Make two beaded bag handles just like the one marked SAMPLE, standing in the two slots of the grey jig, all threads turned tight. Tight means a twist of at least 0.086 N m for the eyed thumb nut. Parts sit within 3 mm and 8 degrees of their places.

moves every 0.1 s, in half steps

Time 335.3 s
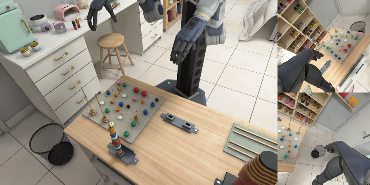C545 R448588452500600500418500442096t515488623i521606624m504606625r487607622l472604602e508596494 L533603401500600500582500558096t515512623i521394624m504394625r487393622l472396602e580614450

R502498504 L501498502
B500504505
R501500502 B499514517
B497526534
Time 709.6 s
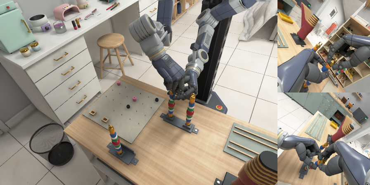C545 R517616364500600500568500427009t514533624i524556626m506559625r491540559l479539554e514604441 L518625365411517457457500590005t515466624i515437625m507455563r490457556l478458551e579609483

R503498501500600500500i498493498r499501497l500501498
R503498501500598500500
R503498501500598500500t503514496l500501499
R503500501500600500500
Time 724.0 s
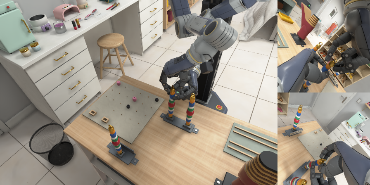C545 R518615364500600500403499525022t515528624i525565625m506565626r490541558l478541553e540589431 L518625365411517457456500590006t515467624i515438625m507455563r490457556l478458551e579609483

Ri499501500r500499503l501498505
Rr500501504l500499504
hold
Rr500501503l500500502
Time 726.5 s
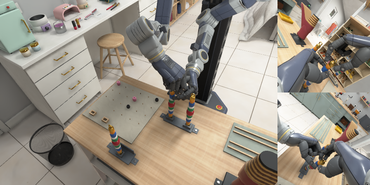C545 R517616364500600500589500454023t515528624i524566625m506566626r490540566l479539559e511598438 L518625365411518457456500590006t515467624i515438625m507455563r490457556l478458551e579609483

R501498502500416500500t500505500i500495500m500494500
R501498502499434498500
R501498502500454500500t500505500i500495500m500494500
R502498504500478500500t500505500i500494500m500494500
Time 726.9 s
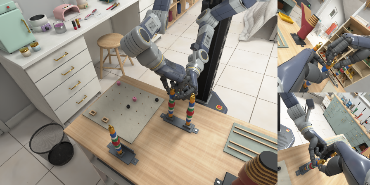C545 R517616364500600500600500504014t515532625i524561626m506560626r490540566l479539559e508580431 L518625365411517457456500590006t515467624i515438625m507455563r490457556l478458551e579609483

R502498504500494500500t500500499m500499500
Ri500494500m500500499
R501500502t500505498i499498499m500496498
Rt501511498i499498499m500494498r500500499l500500499
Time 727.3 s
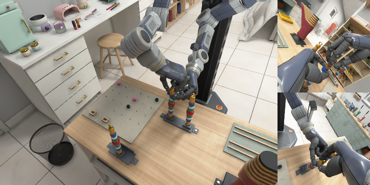C545 R517615364500600500600500506012t515531624i524556626m506559626r490540566l479539559e508579430 L518625365411517457456500590006t515467624i515438625m507455563r490457556l478458551e579609483

R503500501500508500500t501513497i499497498m500493498r500500497l500500497
R503498501500528500500
R501498502500550500500r500500497l501500497
R502500504498572501500r500500497l501501498e516592534
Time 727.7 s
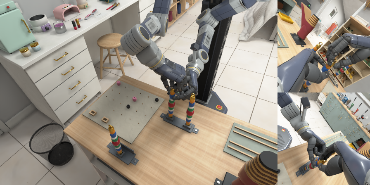C545 R517615364500600500599500486010t515533624i524557625m507559626r490540563l479539556e508588433 L518625365411517457456500590006t515467624i515438625m507455563r490457556l478458551e579609483

R502500504498586501500i499496499m499493497l501501498
R503500503500594500500t501512497i499495499m499492497r500500497l500500498
R503500501502598499500t501514496i499495498m499491496l500500498
R503500501500600500500i499494498r500501497l500500498
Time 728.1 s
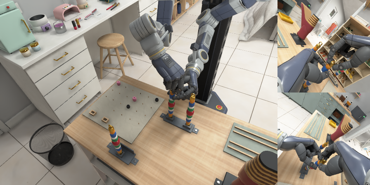C545 R517615364500600500566500425009t515533624i524557625m506559626r491540559l479540554e515606443 L518625365411518457457500590006t515467624i515438625m507455563r490457556l478458551e579610483

R503500501501600502500i499495498l500501498
R503500501500598500500
R503500501500598500500r499501499l500501499
R503500501501600502500
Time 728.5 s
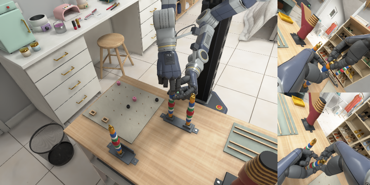C545 R517615364500600500495500400009t515534624i524557625m506559626r490541557l479541552e523614448 L518625365411517457457500590006t515467624i515438625m507455563r490457556l478458551e579610483

R504500500501600502500
R504500500500600500500r500501499
R503500501502600499500
R503500501503600501500
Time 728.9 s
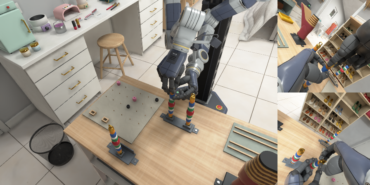C545 R517615364501600499427500432009t515534624i524557625m506559626r490542556l478541551e531611445 L518625365411517457456500590006t515467624i515438625m507455563r490457556l478458551e579610483

R503500501503600501500 Lt501485495i502512496
R503500501502600499500
R503498503500594500500
R503498503501576502500
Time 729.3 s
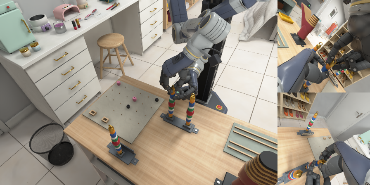C545 R517615364500600500400500500009t516534624i524557625m506559626r490542556l478541551e539597435 L518625365411517457456500590006t515467624i515438625m507455563r490457556l478458551e579610483

R503498503501552502500t500510497i499496498m500493497
R502498504500526500500t500503499i500499499m500498499
Rt500499500i500501500m500501500
Rt500498500i500502500m500502500
